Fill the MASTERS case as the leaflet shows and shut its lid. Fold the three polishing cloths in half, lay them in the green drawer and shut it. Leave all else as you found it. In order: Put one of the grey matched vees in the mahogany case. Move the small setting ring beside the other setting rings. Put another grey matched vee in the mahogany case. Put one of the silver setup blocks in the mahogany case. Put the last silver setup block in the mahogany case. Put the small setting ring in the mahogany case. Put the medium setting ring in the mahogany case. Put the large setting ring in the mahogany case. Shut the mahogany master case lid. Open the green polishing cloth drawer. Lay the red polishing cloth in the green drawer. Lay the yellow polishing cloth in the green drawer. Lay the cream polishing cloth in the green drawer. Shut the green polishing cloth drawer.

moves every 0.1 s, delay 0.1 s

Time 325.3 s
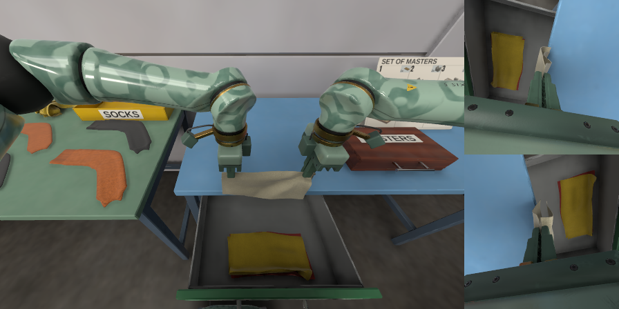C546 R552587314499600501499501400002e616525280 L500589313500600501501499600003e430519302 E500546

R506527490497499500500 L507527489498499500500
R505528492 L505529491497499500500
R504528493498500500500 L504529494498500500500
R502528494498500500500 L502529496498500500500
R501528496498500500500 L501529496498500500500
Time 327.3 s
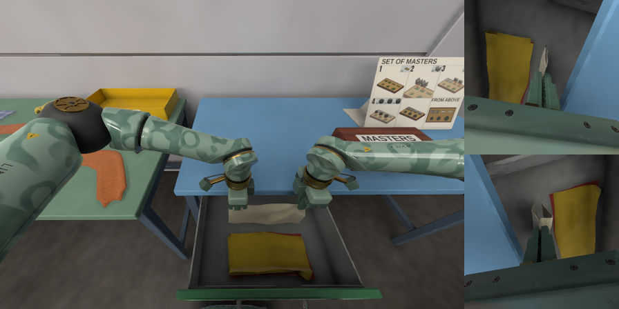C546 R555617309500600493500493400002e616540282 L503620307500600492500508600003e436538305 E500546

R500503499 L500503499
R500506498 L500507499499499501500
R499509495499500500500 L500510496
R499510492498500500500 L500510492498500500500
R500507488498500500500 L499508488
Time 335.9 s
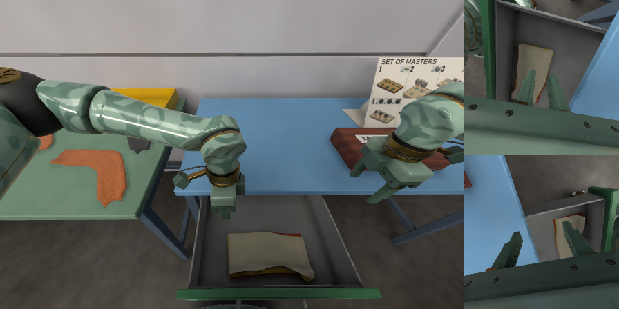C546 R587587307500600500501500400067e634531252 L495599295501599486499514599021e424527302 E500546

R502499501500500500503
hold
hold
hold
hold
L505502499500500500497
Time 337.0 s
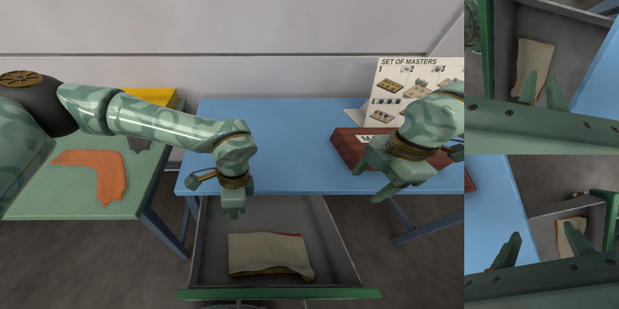C546 R587587308500600500501500400070e634531252 L503603294500599486499514599017e433530304 E500546

L522513495500500500500
L521514495499500500500
L520515495
L519515495500500500496
L518516494500500500500
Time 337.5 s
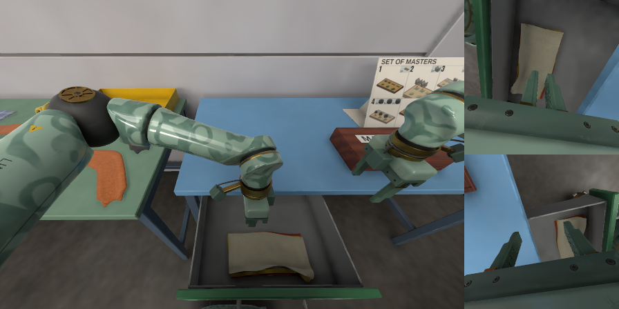C546 R587587308500600500501500400070e634531252 L514610292500599484499516599013e444535305 E500546

L518517494
L517518494
L516518494499500499500
L515519495
L515520495500500500491
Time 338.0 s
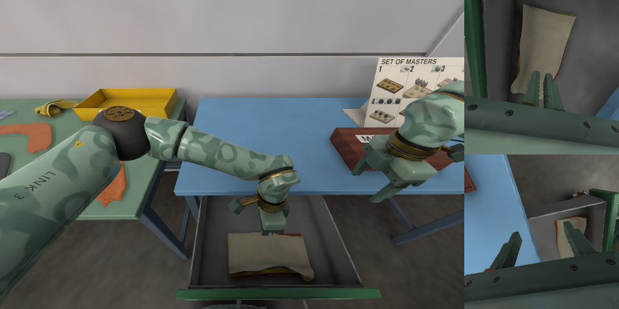C546 R587587308500600500501500400070e634532252 L523620289500599483499517599009e454543303 E500546

L514520495500500500500
L513521494
L511522494499500500500
L510523495498500500500
L509523495498500500500
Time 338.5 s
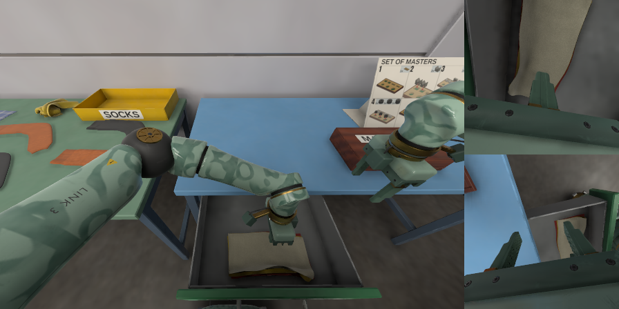C546 R587587308500600500501500400070e634532252 L531631286499598482499518598000e463551300 E500546

L507524495498500499500
L505524494497500499500
L504522492496500500500
L504519486495500500500
L503514480494500499500
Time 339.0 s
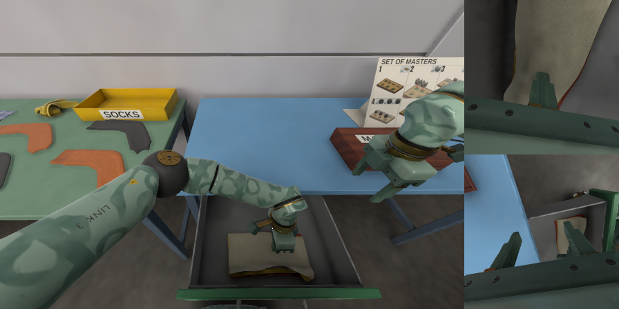C546 R587587308500600500501500400070e634531252 L534646282499597475500525597000e468563295 E500546

R500499499 L501509476493499499500
L500505475492499500500
L500502479494500500500
L500500485496500500500
L500500492
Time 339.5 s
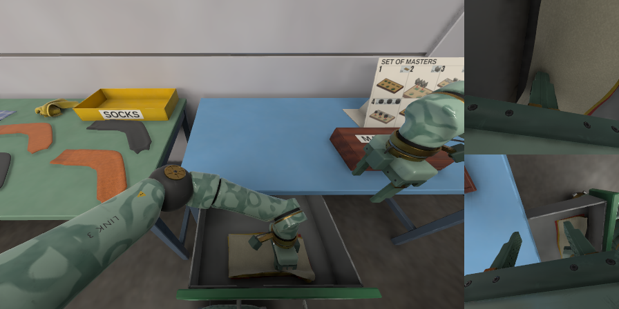C546 R587587307500600500501500400070e634532252 L535649271500593464499536593000e468568293 E500546

L500500498499500500500
hold
hold
hold
L500501499
L500503499
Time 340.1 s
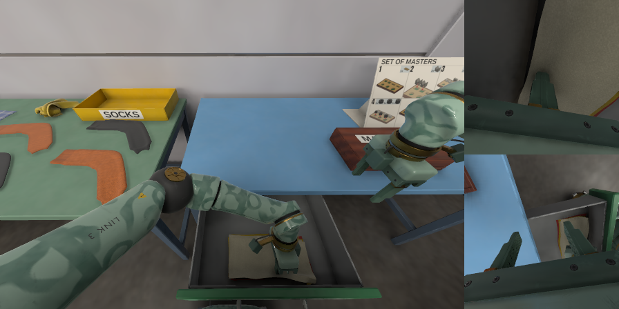C546 R587587308500600500501500400070e634532252 L535650269500593462499538593000e468569293 E500546

L499504500
L499504500
L500504500
L500503499
L500503500
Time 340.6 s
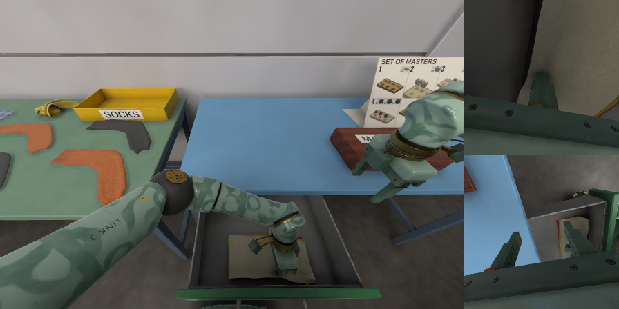C546 R587587308500600500501500400070e634532252 L535652269500593462499538593000e469570292 E500546

L500499500
hold
hold
hold
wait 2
L499492501
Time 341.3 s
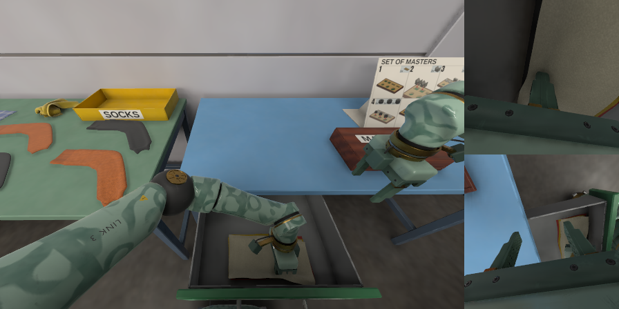C546 R587587308500600500501500400070e634532252 L535652269500593462499538593000e469570292 E500546

L499482502501500500500
L499473502
L498466503501500500500
L496464502501500500500
L496464501501500500500
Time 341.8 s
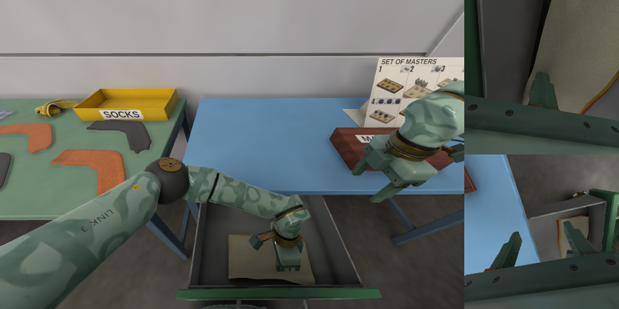C546 R587587308500600500501500400070e634532252 L534639270500593464499536593000e466560297 E500546

L495464499
L494464498500501500500
L494464498501501500500
L493466497
L494473497
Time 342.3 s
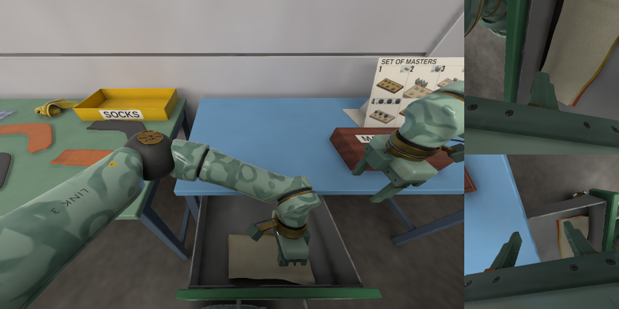C546 R587587307500600500501500400070e634532252 L532621270501594466500534594000e462550301 E500546

L495482498
L498490498
hold
hold
hold
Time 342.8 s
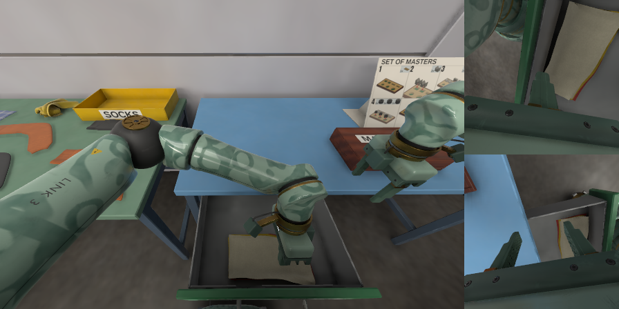C546 R587587307500600500501500400070e634532252 L530613269500594466499534594000e460545302 E500546

hold
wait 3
B496500500
B483500500
B467500500
L500499496 B457500500
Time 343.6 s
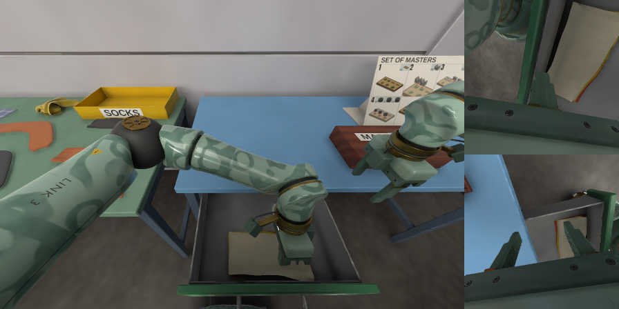C546 R587587307500600499501499400070e634531253 L530613269500594465499535594000e460545302 E500546

B457500500
B464500500
B480500500
hold
hold
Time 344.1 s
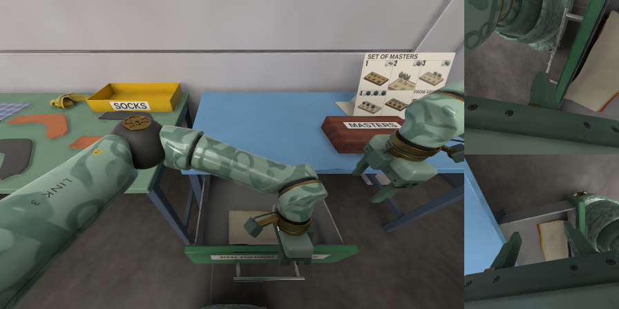C546 R587587308500600500501500400070e634532253 L530613270500594466499534594000e460545303 E500546

hold
hold
hold
hold
hold
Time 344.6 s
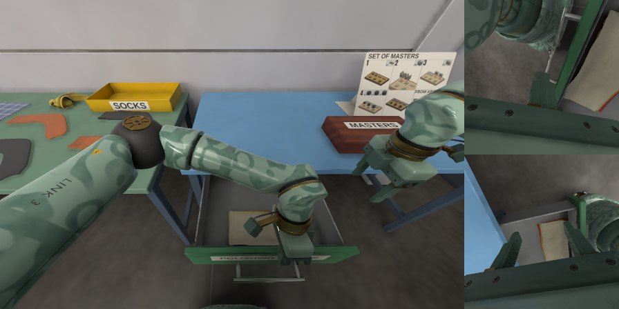C546 R587587308500600500501500400070e634532252 L530613269500594466499534594000e460545302 E500546

L499504496501500500500
L498508492503500500500
L498514490505500500500
L498519491507500500500
L498522494508500500500
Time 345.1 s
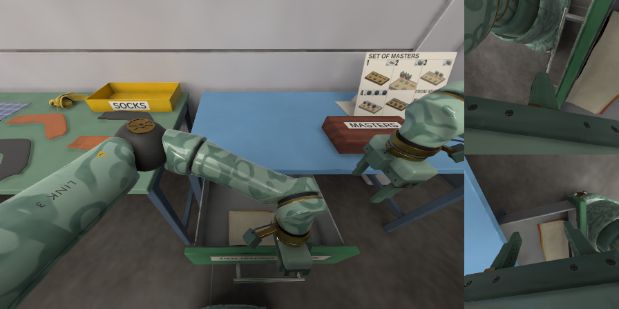C546 R587587308500600500501500400070e634532252 L529619266500596472499528596000e462547301 E500546

L499523498508499500500
L500523502509499500500
L500522503509500500500
L500518504507500500500
L500512503505500500500
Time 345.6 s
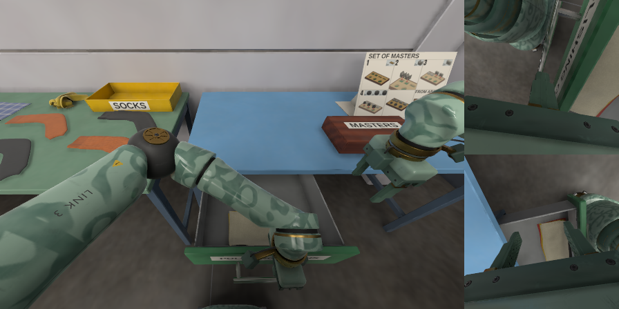C546 R587587308500600500501500400070e634532252 L529631267500599487499513599000e466550300 E500546

L500506502
hold
hold
hold
L499499505502500500500
L499499512504500500500
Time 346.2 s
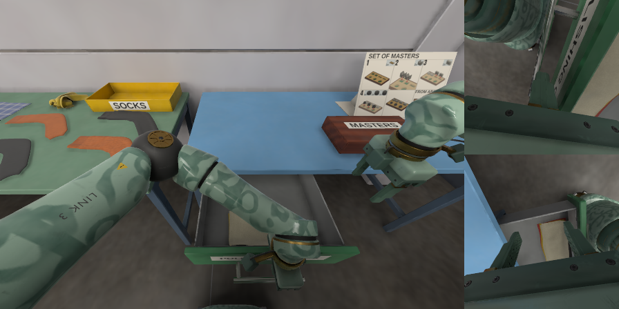C546 R587587308500600500501500400070e634532252 L529633267500599489499511599000e466550299 E500546

L499499519505500501500
L500499523506500501500
L500499527508499500500
L500499528509499499500
L499499528509500500500
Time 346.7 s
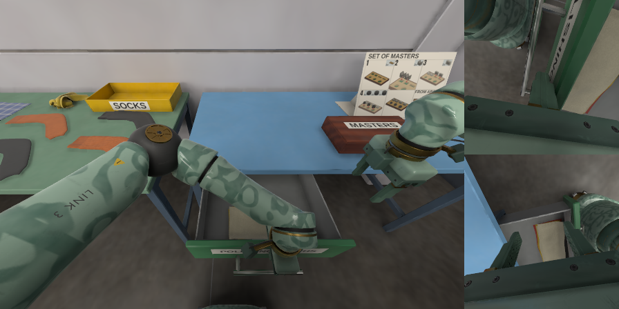C546 R587587308500600500501500400070e634532252 L529633277500600499499501600000e466547300 E500546

L499499529509500500500
L500499529509499500500
L500499529509499500500
L499498528510500500500
L499498528511500500500
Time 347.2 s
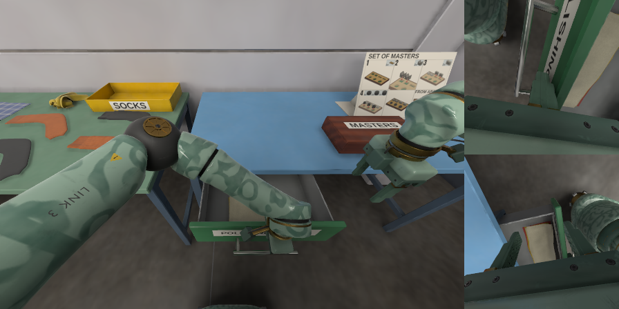C546 R587587308500600500501500400070e634532252 L529633291499599515499485599000e467543300 E500546

L499498529511500500500
L499498529511499500500e500501500
L499498530512499500500e498506500
L499498529512500500500e500504500
L499498529512500500500
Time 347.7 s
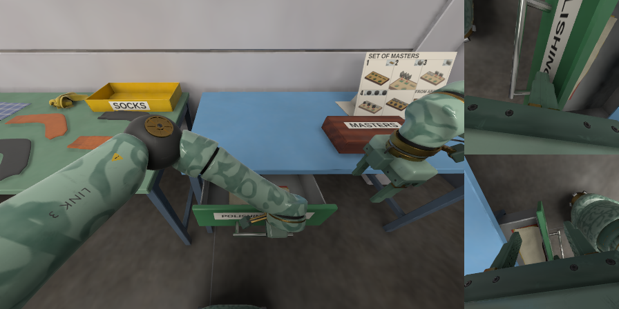C546 R587587308500600500501500400070e634532252 L529633305499594534499466594000e467543300 E500546

L499499528511499500500
L499498529512499500500
L499498529512499500500
L499498529512499500500
L499498529512500500500
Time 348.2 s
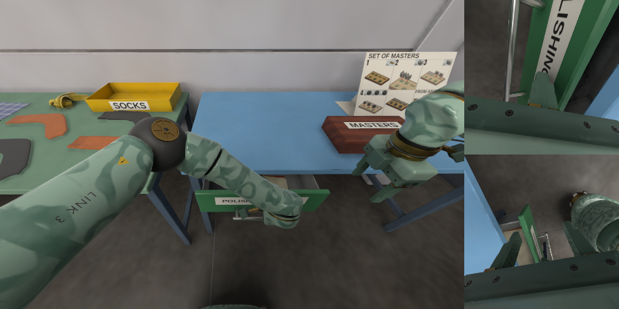C546 R587587307500600500501500400070e634532252 L529633321499585553499447585000e470544299 E500546

L499499529511500500500
L499499527509499500500e501508499
L499499521507499500500e498510500
L498500516505500500500e497509500
Le498505500
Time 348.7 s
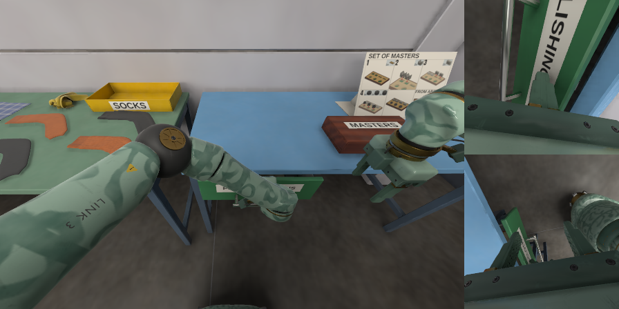C546 R587587307500600500501500400070e634531252 L529633333499575566499434575000e470547298 E500546

hold
L499500502501499500500
hold
hold
hold
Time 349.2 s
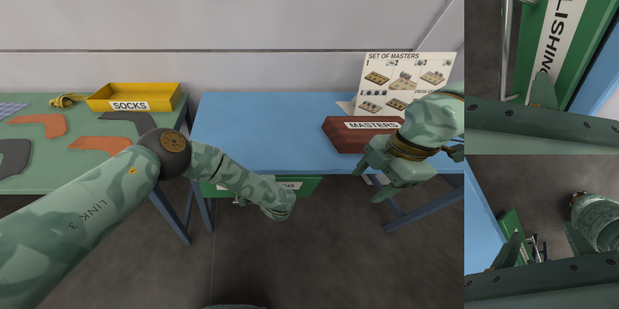C546 R587587308500600500501500400070e634532252 L529633335499574567499433574000e470548298 E500546

L499500504
L499500506
L498500507
L498500507
L498500507
L499500507
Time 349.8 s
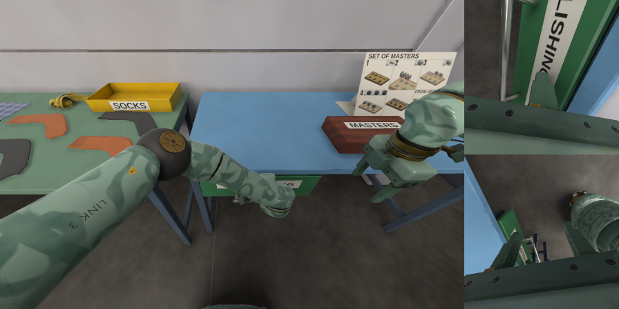C546 R587587308500600500501500400070e634532252 L529633337500574567499433574000e470548298 E500546

L499500507
L499500507
L499500507
L498500507
L498500507
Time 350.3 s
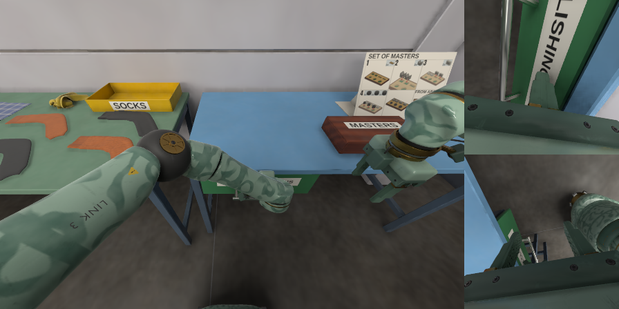C546 R587587308500600500501500400070e634532252 L529633340499574567499433574000e470549298 E500546

L498500507
L499500506
L499499506
L499499508
L499499510
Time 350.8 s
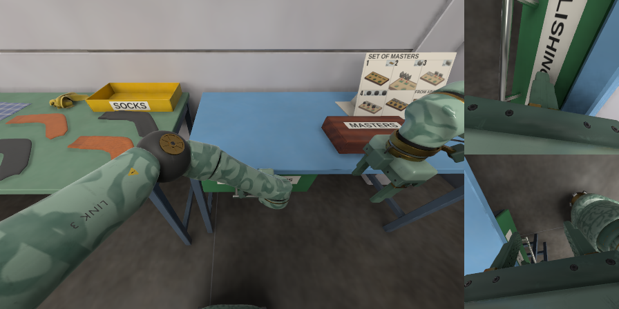C546 R587587308500600500501500400070e634532253 L528633342499575567499433575000e469550299 E500546

L500500500500500500500
L500500500501500500500
hold
hold
hold
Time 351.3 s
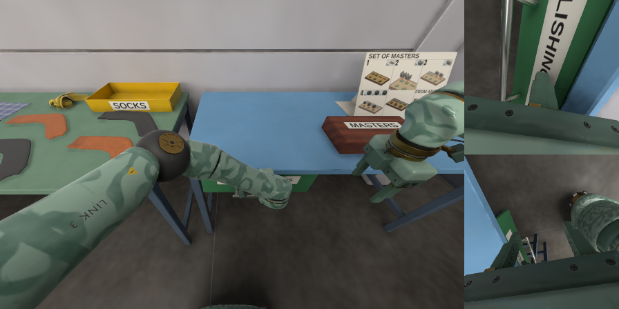C546 R587587308500600500501500400070e634532252 L528633342499575567500433575000e469549298 E500546

hold
R500500500500500500540 L501496490501499500500
L501491479500499500510
R500499499 L498486469498501500509
L494482464495501501528
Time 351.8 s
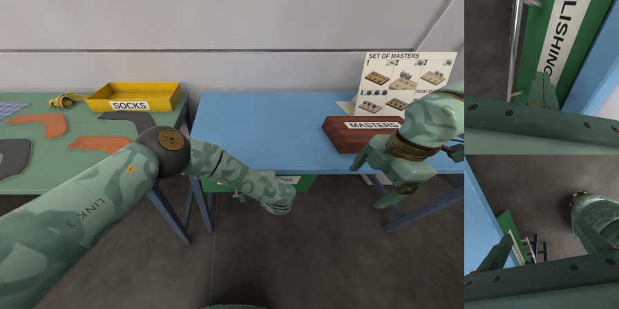C546 R587587308500600500501500400110e634532252 L529631336499575567499433575010e470547298 E500546

L488479467490502501500
L482477473486503501538
L477476478484503502500
L475476480484503502520
L473475482484503501500
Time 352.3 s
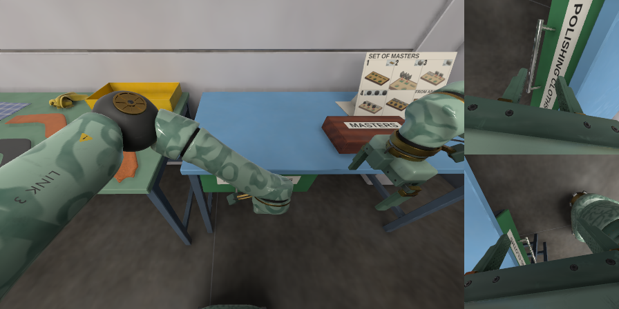C546 R588587308500600500501500400110e634532252 L518618320500588547504453588068e456532303 E500546

L471475483484503501510
L467475483486503502500
L464476483488504502508
L461476485490505501500
L459477487491505500508
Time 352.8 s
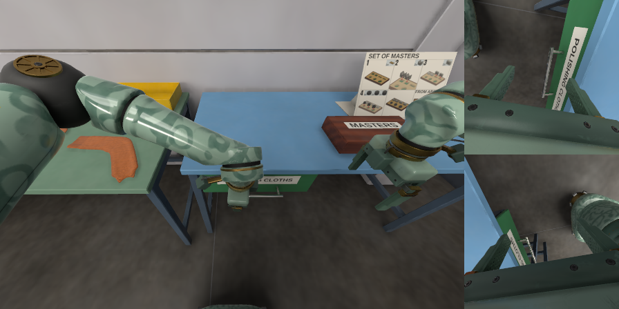C546 R587587308500600500501500400110e634532252 L502606312500597526511474596086e438524304 E500546

L458479489491505501500
L457480491491505501507
L456481493492504501500
L455482494493504501507
L454483495492504501500
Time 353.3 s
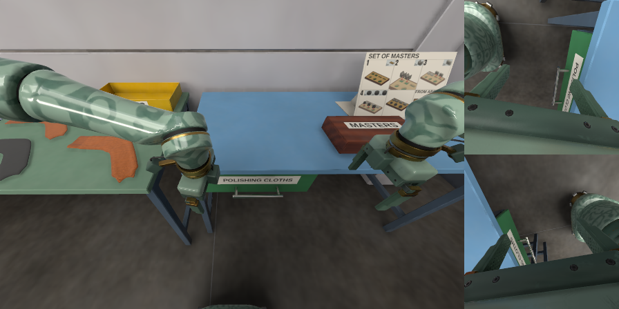C546 R588587308500600500501500400110e634532252 L477595307501599510520490598108e407516294 E500546

L455485496493504501500
L465488497495503500500
L476492498496502500500
L487496499497501501500
hold
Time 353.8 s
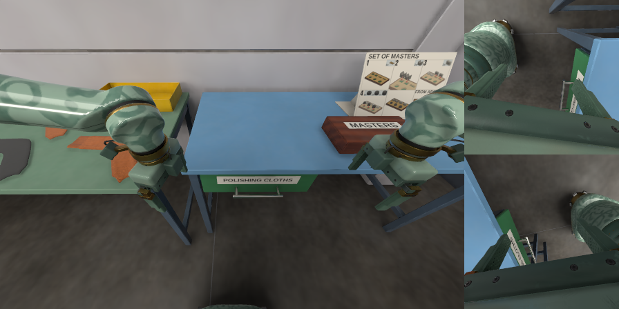C546 R588587308500600500501500400110e634532252 L460589306500600501524499597108e393514285 E500546

hold
hold
hold
hold
hold
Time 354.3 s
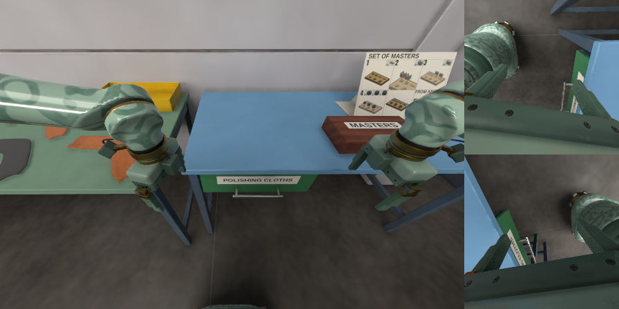C546 R588587308500600500501500400110e634532252 L460589306500600500524500597108e393514285 E500546

hold
hold
hold
hold
hold
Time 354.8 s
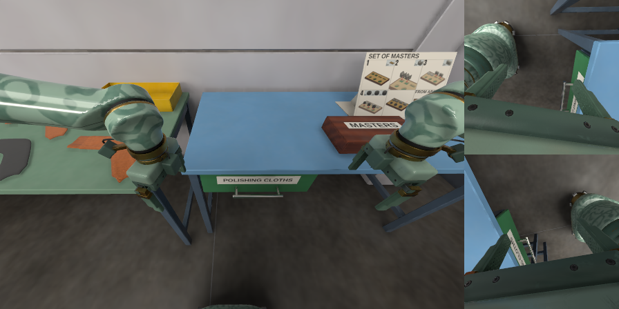C546 R588587308500600500501500400110e634532252 L460589306500600500524500597108e393514285 E500546

done
